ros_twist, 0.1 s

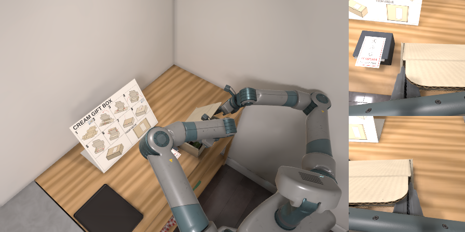R 663 -238 123, 52 24 -82, 27 -96 -11, 2. L 580 -48 122, 53 22 -82, 52 -85 11, 2. Base. Camera 33 422 1182, 53 -34 -77, -54 -84 0

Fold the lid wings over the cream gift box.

right_twist: {linear: {x: 0.000, y: 0.000, z: 0.000}, angular: {x: 0.00, y: 0.00, z: 0.00}}
right_gripper: {position: 0.000}
left_twist: {linear: {x: -0.002, y: -0.005, z: 0.000}, angular: {x: -0.02, y: 0.00, z: 0.02}}
left_gripper: {position: 0.042}
cmd_vel: {linear: {x: 0.000, y: 0.000}, angular: {z: 0.00}}
